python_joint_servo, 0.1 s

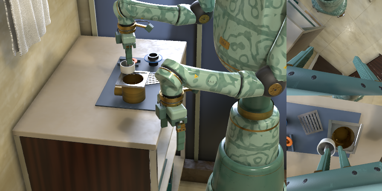R joints 3 13 10 102 62 -134 55, 347 -358 162, 0 0 -100, 21 98 0, 22. L joints 12 -4 -14 94 49 -135 64, 387 142 164, 0 0 -100, 0 100 0, 110. Torso joints 588. Base. Camera 837 1184 1048, -28 -79 -55, -93 36 -4
right.servo_j([0.053, 0.221, 0.174, 1.773, 1.086, -2.344, 0.958])
right.gripper.move(0.022)
left.servo_j([0.202, -0.069, -0.246, 1.647, 0.855, -2.350, 1.124])
left.gripper.move(0.110)
torso.move(0.588)
base.move(0.000, 0.000, 0.000)

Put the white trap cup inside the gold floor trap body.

right.servo_j([0.056, 0.259, 0.207, 1.747, 1.107, -2.327, 0.916])
